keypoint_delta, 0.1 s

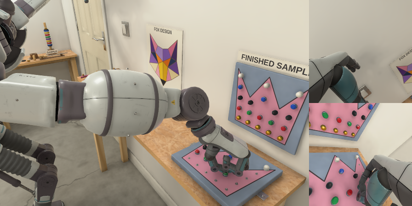R 192 477 470, 1 100 0, 95 -1 -30, 0, tips 24 50 131, 28 65 133, 9 55 81. L -288 0 1248, 31 93 19, -83 36 -42, 119, tips 22 14 152, 30 -130 154, 6 -130 154. Base. Camera 1346, -1 46 89, 100 3 0

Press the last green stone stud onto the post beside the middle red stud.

R493490508494500500503500497t501502499i500497499m500500502 L503500499500500499501501499 B500500500
